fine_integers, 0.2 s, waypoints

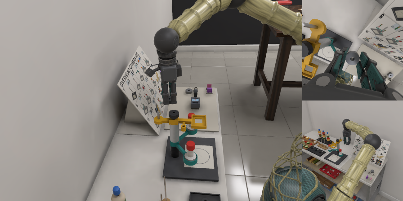R 796 148 995, 0 0 -100, 20 -98 0, 36. Camera 706 971 1529, 16 -82 -55, -99 -14 -8
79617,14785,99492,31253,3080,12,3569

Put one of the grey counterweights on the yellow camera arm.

80566,19044,102586,31251,3093,198,2793
